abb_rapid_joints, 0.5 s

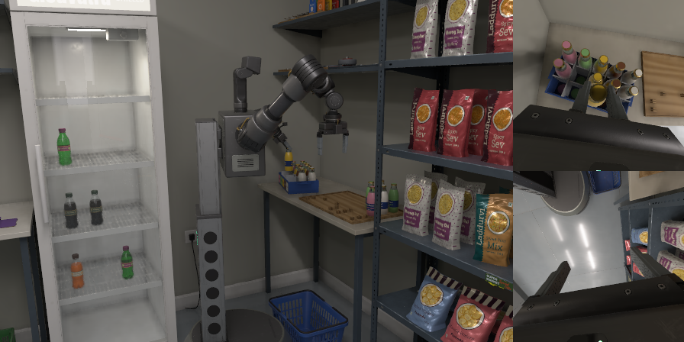R joints 148 40 -125 128 -69 37 -115, 398 -288 1203, -1 0 -100, 96 28 -1, 110. L joints 125 100 -111 86 -65 -2 -97, 438 740 1068, 62 8 -78, 13 -99 1, 29. Torso joints 786. Base. Camera -184 -2096 1499, 14 97 -20, 99 -15 -2
T_ROB_R: MoveAbsJ [148.2,40.3,-125.1,128.1,-69.1,37.3,-115.1], vmax, fine, tool0;
T_ROB_R: g_MoveTo 110.0;
T_ROB_L: MoveAbsJ [125.3,99.6,-110.8,86.2,-65.4,-2.3,-97.2], vmax, fine, tool0;
T_ROB_L: g_MoveTo 28.9;
Set_torso [785.7];
Set_base [0.0,0.0,0.0];

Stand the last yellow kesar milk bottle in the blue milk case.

T_ROB_R: MoveAbsJ [148.2,40.4,-125.1,128.1,-69.1,37.2,-115.1], vmax, fine, tool0;
T_ROB_L: MoveAbsJ [124.0,100.1,-112.1,86.1,-62.9,-2.6,-97.3], vmax, fine, tool0;
T_ROB_L: g_MoveTo 18.9;
